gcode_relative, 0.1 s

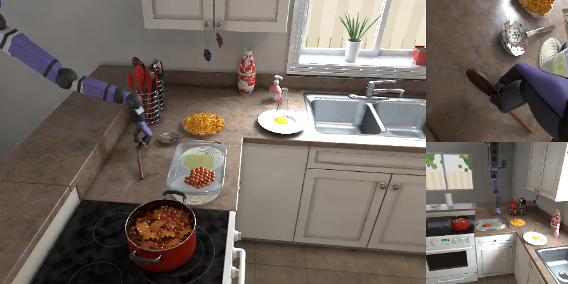R -50 -589 34, -34 43 -84, 30 -80 -52, 1, tips 16 39 122, 22 55 121, 4 54 122, -12 52 119, -27 54 107. Base. Camera -1494 -1070 1032, 83 6 -55, 7 -100 0

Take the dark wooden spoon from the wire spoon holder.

G91 G1 X0.3 Y0.1 Z-2.1 A0.0 B0.0 C0.0 S0.0
